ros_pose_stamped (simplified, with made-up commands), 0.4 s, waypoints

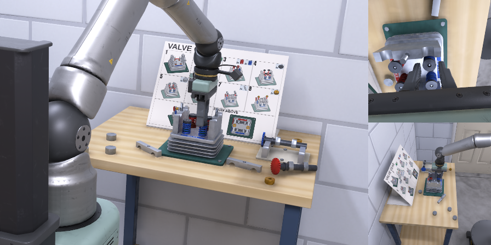R 611 -137 109, 0 0 -100, -100 -1 0, 32. Camera -808 -461 545, 92 24 -29, 28 -96 8
pose: {position: {x: 0.6106, y: -0.1371, z: 0.1090}, orientation: {x: 0.709, y: -0.705, z: -0.001, w: 0.000}}
gripper: {position: 0.0323}

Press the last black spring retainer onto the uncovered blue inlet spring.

pose: {position: {x: 0.6103, y: -0.1435, z: 0.1230}, orientation: {x: 0.710, y: -0.704, z: -0.001, w: 0.000}}
